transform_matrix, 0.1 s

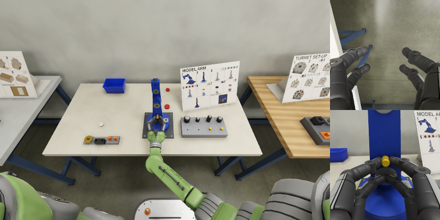R 566 43 122, 100 -2 0, -2 -100 0, 7, tips 18 -10 146, 18 13 146, -18 4 146, -18 -5 145. L 185 604 202, 0 -1 -100, -100 0 0, 58, tips 18 37 146, 18 -37 147, -18 -37 147, -18 37 147. Base. Head 0 52. Camera 105 2 804, 61 -1 -79, -1 -100 0
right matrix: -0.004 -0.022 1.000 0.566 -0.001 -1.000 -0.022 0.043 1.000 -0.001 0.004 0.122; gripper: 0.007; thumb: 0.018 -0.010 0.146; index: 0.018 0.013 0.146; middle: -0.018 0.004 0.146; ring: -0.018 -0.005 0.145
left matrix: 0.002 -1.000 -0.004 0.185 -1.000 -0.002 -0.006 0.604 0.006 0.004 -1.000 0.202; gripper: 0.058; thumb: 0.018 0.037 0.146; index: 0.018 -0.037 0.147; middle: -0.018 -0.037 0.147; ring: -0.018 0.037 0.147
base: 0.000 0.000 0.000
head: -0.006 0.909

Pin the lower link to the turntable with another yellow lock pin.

right matrix: -0.003 -0.022 1.000 0.566 -0.002 -1.000 -0.022 0.044 1.000 -0.002 0.003 0.123; gripper: 0.000; thumb: 0.018 -0.011 0.146; index: 0.018 0.012 0.146; middle: -0.018 0.003 0.146; ring: -0.018 -0.004 0.145
left matrix: 0.002 -1.000 -0.003 0.186 -1.000 -0.002 -0.005 0.604 0.005 0.003 -1.000 0.202
